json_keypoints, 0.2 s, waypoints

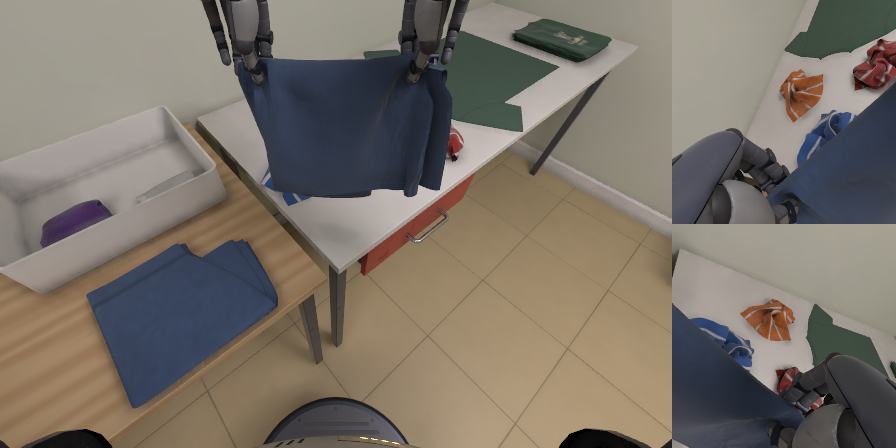R 512 -102 1202, 0 -1 -100, 99 14 0, 2, tips 18 44 121, 20 62 125, 4 61 125, -12 57 122, -27 58 109. L 510 100 1203, 0 0 -100, -99 12 0, 4, tips 16 -44 122, 20 -63 126, 4 -62 125, -13 -57 122, -27 -58 109. Base. Head 0 53. Camera 126 0 1390, 60 0 -80, 0 -100 0
{"right": {"points": [512.5, -101.5, 1322.5, 501.1, -103.9, 1202.5, 523.3, -100.7, 1202.4], "thumb": [18.0, 44.4, 121.5], "index": [20.4, 62.3, 125.5], "middle": [4.0, 61.3, 124.5], "ring": [-12.2, 56.8, 122.1], "little": [-27.4, 58.2, 109.3]}, "left": {"points": [510.2, 99.6, 1323.1, 498.5, 101.5, 1203.1, 522.1, 98.8, 1203.1], "thumb": [16.3, -43.6, 121.9], "index": [20.3, -63.0, 126.0], "middle": [3.7, -61.8, 124.8], "ring": [-12.7, -56.6, 122.1], "little": [-27.2, -58.0, 109.3]}, "base": [0.0, 0.0, 0.000], "head": [-0.001, 0.920]}

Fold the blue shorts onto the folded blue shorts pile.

{"right": {"points": [511.2, -101.8, 1323.4, 501.3, -104.0, 1203.4, 521.1, -101.1, 1203.4], "thumb": [19.1, 64.5, 111.1], "index": [20.3, 44.9, 119.0], "middle": [3.9, 54.8, 121.6], "ring": [-12.1, 55.8, 121.7], "little": [-27.0, 58.9, 109.4]}, "left": {"points": [508.9, 99.5, 1324.0, 499.3, 101.3, 1204.0, 519.1, 99.0, 1204.0], "thumb": [18.8, -66.1, 110.6], "index": [20.1, -44.1, 118.9], "middle": [4.6, -55.1, 121.9], "ring": [-12.5, -56.3, 121.7], "little": [-27.1, -58.5, 109.4]}, "base": [-0.8, 0.0, 0.126], "head": [-0.001, 0.922]}
